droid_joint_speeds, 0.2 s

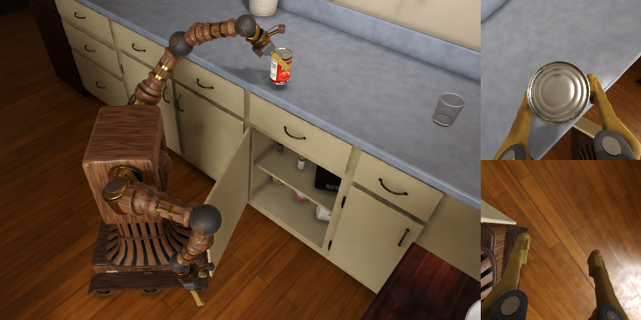R joints 108 27 -15 132 -20 45 -9, 269 -370 379, 31 -2 -95, -7 -100 0, 100. L joints 147 13 55 53 -66 -80 42, 600 193 1033, 66 15 -74, 22 -98 0, 82. Torso joints 32. Camera 373 -1069 1787, 4 70 -71, 100 -5 1

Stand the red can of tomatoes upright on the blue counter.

[0.00, 0.00, 0.00, 0.00, 0.00, 0.00, 0.00, 0.00, -0.26, 0.05, -0.10, -0.43, 0.02, 0.13, -0.41, 0.27, 0.000]
